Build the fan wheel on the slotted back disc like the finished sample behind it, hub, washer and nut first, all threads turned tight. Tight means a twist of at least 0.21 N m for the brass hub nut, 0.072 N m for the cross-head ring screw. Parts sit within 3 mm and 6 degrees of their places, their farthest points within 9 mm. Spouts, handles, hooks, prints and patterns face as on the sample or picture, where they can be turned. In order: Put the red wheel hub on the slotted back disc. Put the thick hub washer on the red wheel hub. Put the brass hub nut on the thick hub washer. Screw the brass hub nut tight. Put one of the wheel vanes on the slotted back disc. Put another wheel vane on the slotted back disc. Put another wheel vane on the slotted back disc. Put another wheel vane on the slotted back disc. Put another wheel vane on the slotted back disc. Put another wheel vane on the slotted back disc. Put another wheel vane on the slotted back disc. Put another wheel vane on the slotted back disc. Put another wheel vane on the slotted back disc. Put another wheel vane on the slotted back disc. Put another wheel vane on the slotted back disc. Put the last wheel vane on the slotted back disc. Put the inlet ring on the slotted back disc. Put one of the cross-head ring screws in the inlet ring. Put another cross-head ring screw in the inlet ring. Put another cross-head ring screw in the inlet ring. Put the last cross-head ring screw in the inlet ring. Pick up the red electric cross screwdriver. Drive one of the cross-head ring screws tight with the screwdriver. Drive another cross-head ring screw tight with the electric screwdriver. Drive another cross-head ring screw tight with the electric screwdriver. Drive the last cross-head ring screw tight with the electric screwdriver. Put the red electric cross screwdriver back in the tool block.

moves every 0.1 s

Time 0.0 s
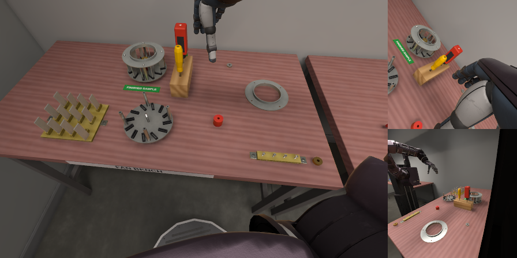C557 R504552333500600500477500597080t513490603i518589604m503590605r489590602l476588586e575504291 E486556

R499500499
hold
Ri501500500r500491501l500498501
Rm501500500r500464495l502480506
Ri502500500m502500500r502446473l505455497
Rr502457456l506449473
Rl503468461
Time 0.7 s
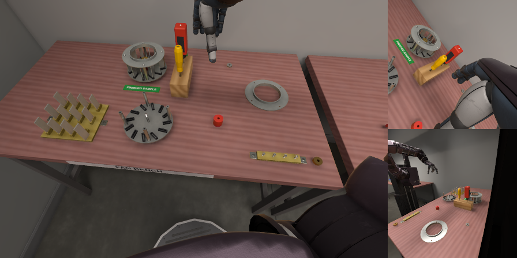C557 R504553333500600500477500597080t513490603i520589604m505590605r491536577l481543583e575504291 E486556

Rl502489471
Rl501499488
Rt500501500i500499500m500499500r500500496l501500495
R500504501500499500500t500512501i500485501m500488500l500501496
R502512502500498500500t500512501
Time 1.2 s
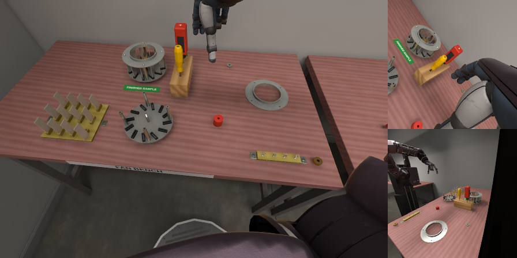C557 R504553333500600500477500597080t513493604i520584605m505586605r491533557l482533551e575504291 E486556

R506527506500496500500t500514501i500487500m500488500
R511542509500494500500t500505500i500496500m500495500
R514553512500492500500t500505500i500498500m500495500
R515557513500491500500t500504500i500498500m500498500r500500499e520542514
R514558513500490500500t500515499i500492500m500494499r500500498l500500498e520548514
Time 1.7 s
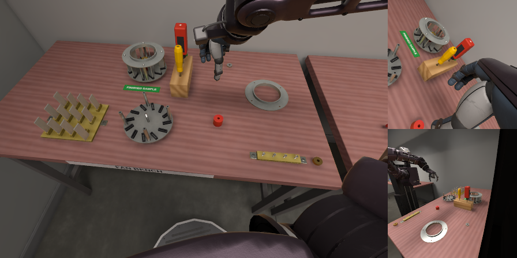C557 R510573338500600500467500594054t513506605i520572605m505574605r491533556l482533550e582517296 E486556

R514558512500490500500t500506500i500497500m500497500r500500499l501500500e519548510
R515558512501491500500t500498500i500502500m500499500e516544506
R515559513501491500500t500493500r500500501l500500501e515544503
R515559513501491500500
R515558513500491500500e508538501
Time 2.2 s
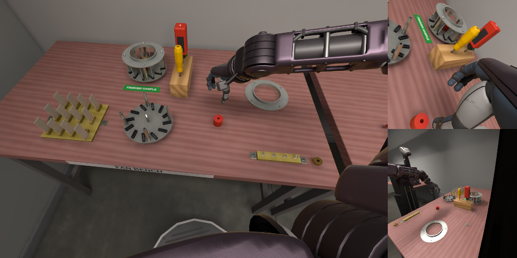C557 R517601344500600500452500588051t513508604i520571605m505572605r491533555l482533550e589538300 E486556

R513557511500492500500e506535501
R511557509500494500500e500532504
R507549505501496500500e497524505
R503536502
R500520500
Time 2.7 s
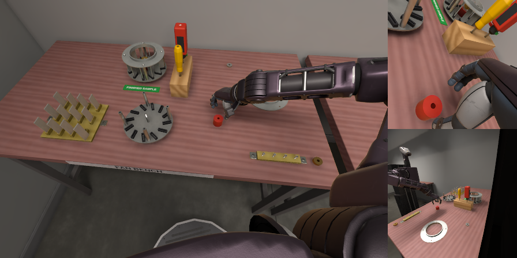C557 R522626348500600500444500583052t513507604i520572605m505572605r491533556l482533550e589551302 E486556

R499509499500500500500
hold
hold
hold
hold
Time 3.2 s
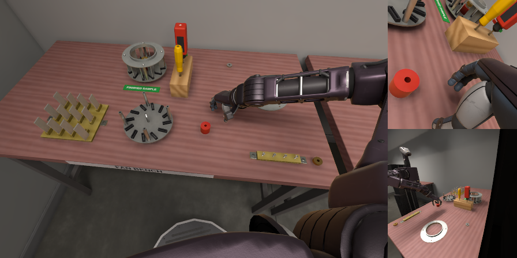C557 R522628348500600500444500583052t513507604i520572605m505572605r491533556l482533550e588553302 E486556

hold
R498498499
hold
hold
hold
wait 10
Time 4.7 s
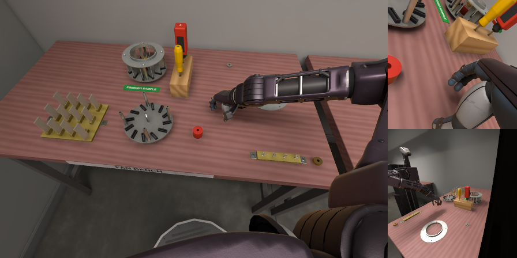C557 R522628348500600500444500583052t513507604i520572605m505572605r491533556l482533550e588553302 E486556

R493497495
R485493489
R471487481
R462484474
R459491472
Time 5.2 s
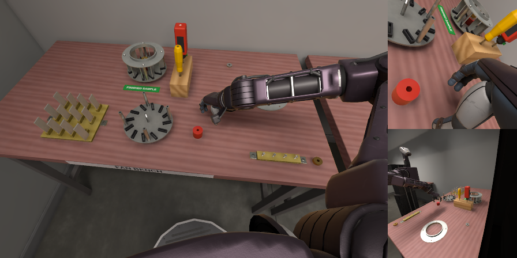C557 R510623341500600500444500583052t513507604i520572605m505572605r491533556l482533550e585553305 E486556

R464502475e476507517
R477513484e480509513
R489518492
R497514498
R499506499
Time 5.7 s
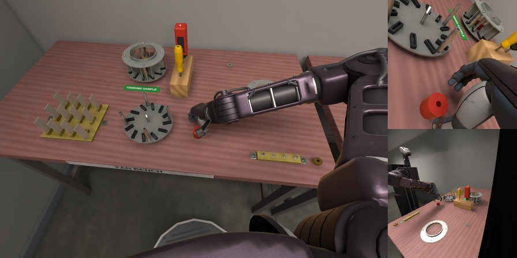C557 R503629335500600500444500583052t513507604i520572605m505572605r491533556l482533550e578557310 E486556

hold
hold
R499506499t500504500i500499500m500499500
R498513498t500511500i500495500m500495500r500501499l501500499
R498517498t500504500i500498500m500498500r500501500l501500500
R499516499t500510499i500494500m500495499r500501498l500500498
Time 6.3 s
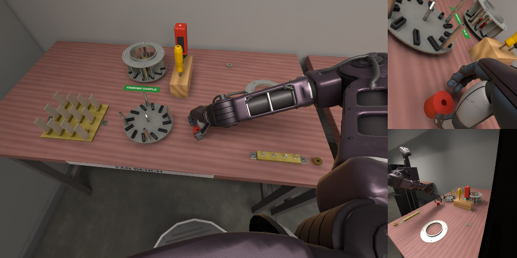C557 R502633335500600500444500583042t513514604i520569605m505569605r492534555l482533550e577560311 E486556

R500513499t500508500i500491500m500491500r500500501l500500501
R500509499t500510500i500488500m500488500l500500501
R499505499t500496501i500488500m500489501r500500501
Rt500502499i500498499m500500499
Rt502514496i499497498m500500498r500500498l500500498
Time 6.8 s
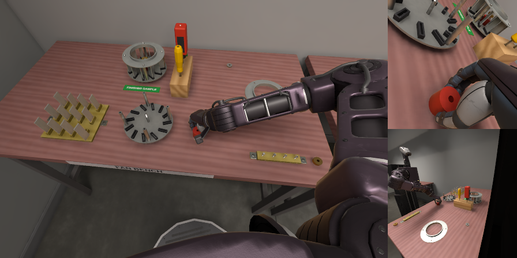C557 R502637335500600500444500583029t512516605i520558606m505558605r492534556l482533550e576563311 E486556

Rt503525493i499496498m500498498r500500497
Ri499492498m500493497l501500498
Rt502516496i499489498m500491498r500500498l501500498
Rt501511497i499490498m500492498r500500498
Rt501512497m500493498r500500498l500500498
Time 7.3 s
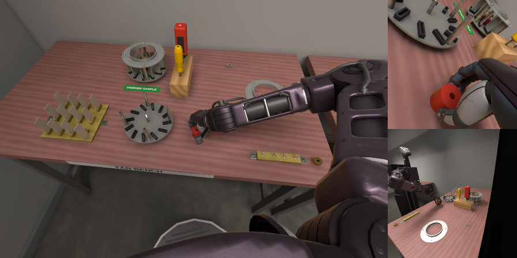C557 R502637335500600500444500583026t513521604i521561605m505560605r492534552l483533547e576563311 E486556

Rr500500498l500500498
Rt501514497r500500498
hold
R499495499i499492499m500495499r500500498l500501498
R499488499
R494477501500502500500
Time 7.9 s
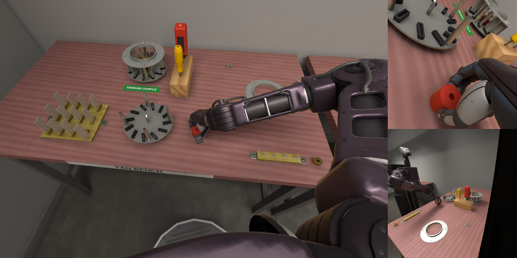C557 R502635335500600500444500583027t513521604i521561605m505560605r492534549l482534544e577562310 E486556

R486466503500503500500e492478507
R475459505500504499500t502515496i498491498m500493498r500501499l500501499
R464458507500505499500t502517495i498490498
R457459509501505500500t503519494i498489498m500491497
R455460510501505500500t503521493i498488497r500501499
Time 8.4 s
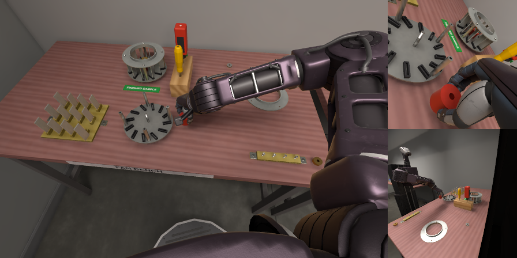C557 R490618338500600500450500586026t513521604i520561605m505559605r492535548l482535543e566552316 E486556

R456460510500505500500t502520493e460475512
R455461509500505500500e457475510
R456468509500504500500e458480507
R456479509501504500500
R461493508501503500500
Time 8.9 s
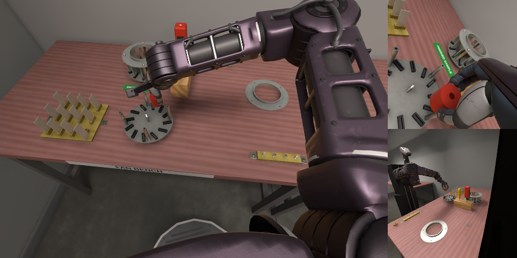C557 R469601343501600500456500590026t513521604i520561605m505559605r492535547l482535543e546542321 E486556

R466503507501503501500
R474516505500502501500
R481532503
R489537502e485521501
R495532500
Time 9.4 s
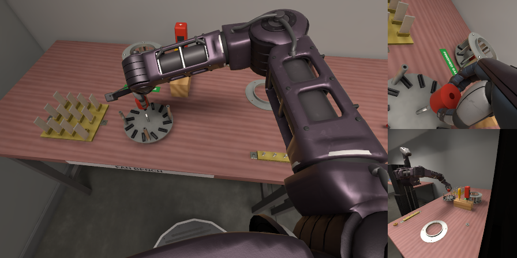C557 R458611346500600500459500591026t513521604i520561605m505559605r492535547l482535543e534548322 E486556

R499519499
R500508498
hold
hold
hold
hold
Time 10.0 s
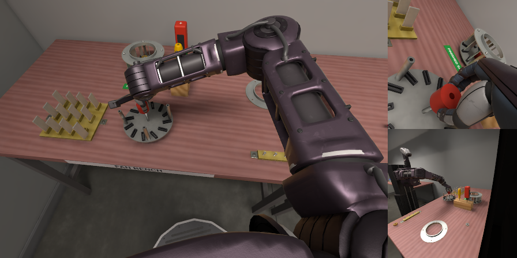C557 R458615346500600500459500591026t513521604i520561605m505559605r492535547l482535543e533550322 E486556

R500501499
R501503498501500501500
R502505498501500502500
R501505498501500502500
R500505498
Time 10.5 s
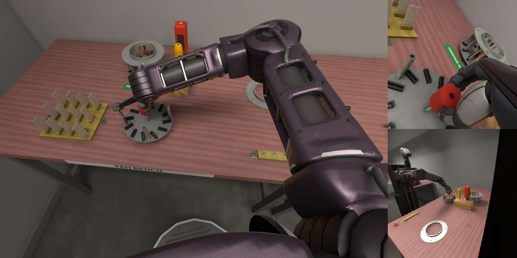C557 R458617346498600501459498591026t513521604i520561605m505559605r492535547l482535543e534552322 E486556

R500505499t500520494i499488497r499501500
R500506499
R500506499
R499505499
R499505499
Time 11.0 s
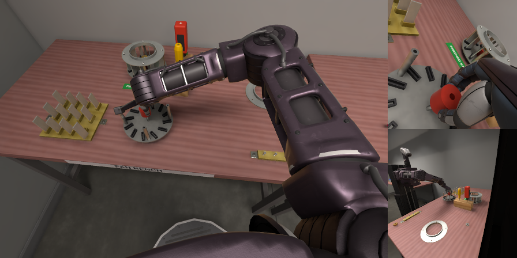C557 R458620346498600501459498591026t511521604i520561605m505559605r491536547l482535543e534554322 E486556

R499505499
R500506498t503520494
R500506499
R500506499
R499505499
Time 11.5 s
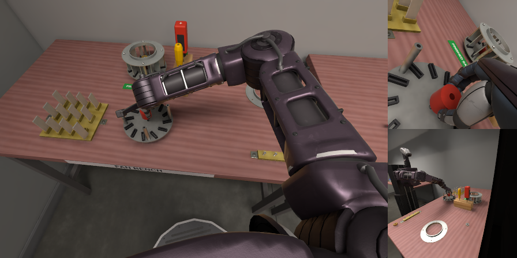C557 R458623346498600501459498591026t512521604i520561605m505559605r491536547l482535543e533556322 E486556

R499505499
R499505499
R500506499
R500506499
R500506499t504520494
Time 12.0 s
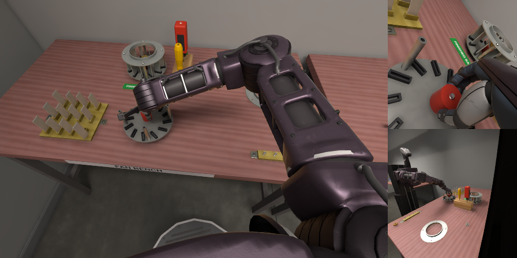C557 R458626346498600501459498591026t512521604i520561605m505559605r491536547l482535543e533558322 E486556

R499505499
R499505499
R499505498
R500505498
R500505499e498500500
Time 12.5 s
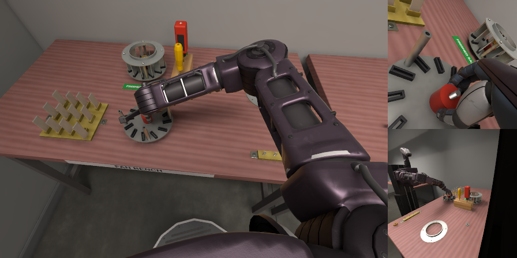C557 R458629346498600501459498591026t514521604i520561605m505559605r491536547l482535543e533560322 E486556

R500504499
R499503499
R499502499
hold
Rt501521493
hold
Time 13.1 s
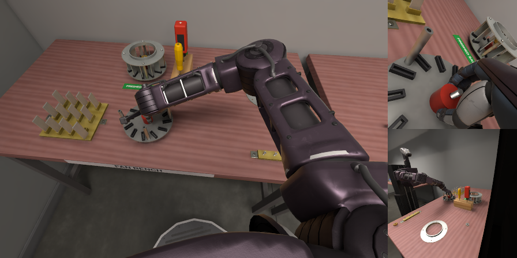C557 R458630346498600501459498591026t514521604i520561605m505559605r491536547l482535543e532560322 E486556

hold
Rt501511498i499494499m500496499
Rt501500500i500499500m500499500
R500501499t501498500i500502500m500502500
Rt500496500i500504500m500504500
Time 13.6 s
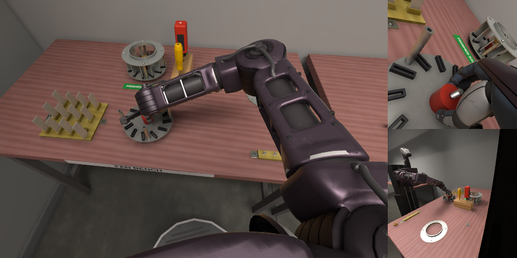C557 R458630346498600501459498591030t514519604i520563605m505560605r491536547l482535543e532560322 E486556

Rt500489500i500510500m500510500r500500501l500500501
Ri500509500r500500503l501498503
R499499499t500493500i500504500r500499503l500499503
Rt499498500r500498505l501498503
Rr500499503l500499504
